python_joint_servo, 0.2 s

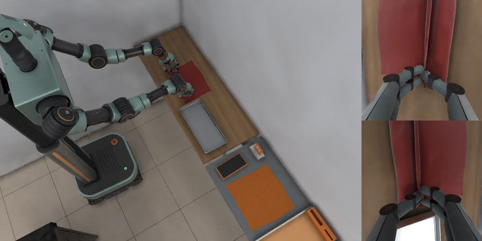R joints 41 -12 44 -3 -65 5, 687 -89 31, 33 14 -93, 94 1 34, 0, tips 0 -7 145, 12 6 147, -12 5 146. L joints 40 -10 46 -2 -65 5, 688 104 30, 34 -13 -93, -94 -2 -34, 0, tips 0 8 145, 12 -5 147, -12 -5 146. Torso joints 826. Base. Camera 304 -854 1493, 17 39 -91, 90 -44 -3
right.servo_j([0.711, -0.205, 0.768, -0.055, -1.131, 0.090])
right.gripper.move(0.000)
right.move_thumb(0.000, -0.007, 0.145)
right.move_index(0.012, 0.006, 0.147)
right.move_middle(-0.012, 0.005, 0.146)
left.servo_j([0.694, -0.183, 0.799, -0.041, -1.138, 0.094])
left.gripper.move(0.000)
left.move_thumb(0.000, 0.008, 0.145)
left.move_index(0.012, -0.005, 0.147)
left.move_middle(-0.012, -0.005, 0.146)
torso.move(0.826)
base.move(0.000, 0.000, 0.000)

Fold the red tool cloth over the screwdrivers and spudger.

right.servo_j([0.708, -0.206, 0.784, -0.056, -1.144, 0.089])
right.gripper.move(0.007)
right.move_thumb(0.000, -0.010, 0.145)
right.move_index(0.012, 0.010, 0.147)
right.move_middle(-0.012, 0.010, 0.146)
left.servo_j([0.693, -0.184, 0.813, -0.043, -1.151, 0.094])
left.gripper.move(0.008)
left.move_thumb(0.000, 0.011, 0.145)
left.move_index(0.012, -0.010, 0.147)
left.move_middle(-0.012, -0.010, 0.146)
